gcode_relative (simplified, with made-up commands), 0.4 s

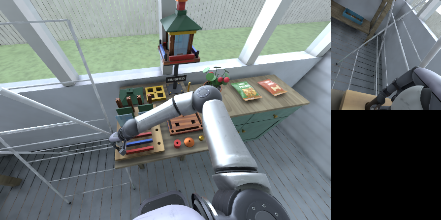R 412 144 854, -17 12 -98, 56 83 0, 4, tips 13 27 105, 13 51 106, 5 36 62, -9 34 56. Base. Head -15 51. Camera 124 -21 1441, 61 -17 -78, -27 -96 0

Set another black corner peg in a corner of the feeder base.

G91 G1 X-0.4 Y-0.4 Z4.1 A0.0 B0.0 C0.0 S0.0
M100 (thumb) 0.5 5.9 -1.8
M100 (index) 1.0 -5.3 -1.8
M100 (middle) 0.1 0.1 -4.0
M100 (ring) 0.0 0.0 -2.5
